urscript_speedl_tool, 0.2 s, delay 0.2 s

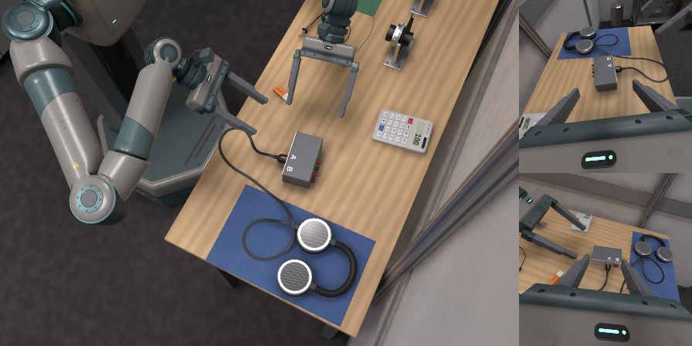R -87 1019 570, 73 64 -24, -32 1 -95, 77. L 60 1095 632, -24 66 -71, -95 0 32, 128. Camera 1213, -7 92 38, 100 8 0

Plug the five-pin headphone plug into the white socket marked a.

halt
